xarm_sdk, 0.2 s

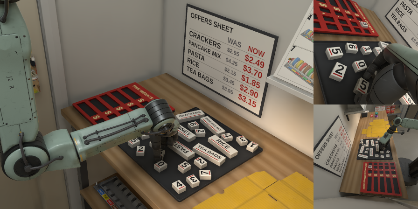R 452 144 28, 1 2 -100, 57 82 2, 23, tips 20 27 149, 20 85 150, 8 52 90, -14 49 80. Camera 100 -685 775, 32 78 -53, 93 -36 2
arm.set_servo_cartesian([451.6, 143.7, 28.3, 178.8, -0.2, 145.1])
arm.set_gripper_position(170)
arm.move_thumb(19.7, 26.8, 148.5)
arm.move_index(19.9, 85.4, 150.0)
arm.move_middle(8.2, 52.4, 89.6)
arm.move_ring(-13.5, 48.7, 79.6)

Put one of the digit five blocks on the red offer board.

arm.set_servo_cartesian([451.1, 143.2, 25.3, 178.7, -0.1, 145.1])
arm.set_gripper_position(117)
arm.move_thumb(19.7, 31.7, 148.5)
arm.move_index(19.9, 80.6, 150.0)
arm.move_middle(8.1, 52.4, 89.1)
arm.move_ring(-13.5, 48.7, 79.7)
